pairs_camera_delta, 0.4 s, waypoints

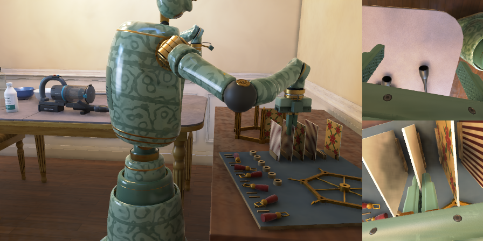R 383 38 1147, 0 97 24, 100 -2 8, 1. L 79 -269 1814, 0 97 25, -28 24 -93, 110. Base. Camera 435, 1 -97 -25

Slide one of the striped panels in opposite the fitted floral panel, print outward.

R: position x=+0 y=-29 z=-7 grip=-1 | L: position x=+0 y=+0 z=+0 | base forward=+0 left=+0 turn_left=+0.0
